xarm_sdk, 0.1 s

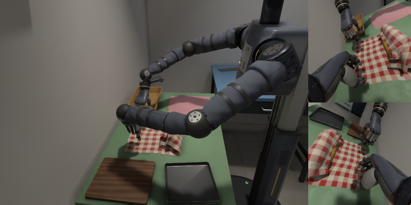R 587 -69 87, -16 2 -99, 28 96 -2, 40, tips 15 19 125, 21 74 125, 4 75 125, -12 75 122, -28 77 109. L 595 135 87, -16 -2 -99, -28 96 2, 40, tips 15 -20 124, 21 -74 125, 4 -74 126, -13 -75 122, -28 -77 110. Camera 366 936 711, 15 -87 -48, -99 -15 -5
right.set_servo_cartesian([587.0, -68.7, 86.5, -178.6, -9.0, 163.7])
right.set_gripper_position(356)
right.move_thumb(15.2, 19.0, 124.5)
right.move_index(21.1, 74.0, 125.5)
right.move_middle(4.3, 74.5, 125.1)
right.move_ring(-12.4, 74.8, 121.8)
right.move_little(-27.8, 76.7, 109.3)
left.set_servo_cartesian([594.5, 135.1, 87.0, 178.8, -9.1, -163.7])
left.set_gripper_position(350)
left.move_thumb(14.7, -19.5, 124.2)
left.move_index(20.8, -74.0, 125.5)
left.move_middle(4.2, -74.1, 125.6)
left.move_ring(-12.7, -75.1, 121.8)
left.move_little(-27.9, -77.1, 109.7)

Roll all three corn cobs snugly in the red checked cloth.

right.set_servo_cartesian([632.4, -69.0, 76.5, -179.5, -2.0, 158.0])
right.set_gripper_position(352)
right.move_thumb(15.3, 19.1, 124.6)
right.move_index(21.1, 74.1, 125.5)
right.move_middle(4.3, 74.6, 125.0)
right.move_ring(-12.4, 74.9, 121.8)
right.move_little(-27.8, 76.1, 109.0)
left.set_servo_cartesian([639.3, 135.3, 77.8, 180.0, -1.9, -155.8])
left.set_gripper_position(352)
left.move_thumb(14.5, -19.4, 124.6)
left.move_index(20.8, -74.1, 125.5)
left.move_middle(4.2, -74.2, 125.5)
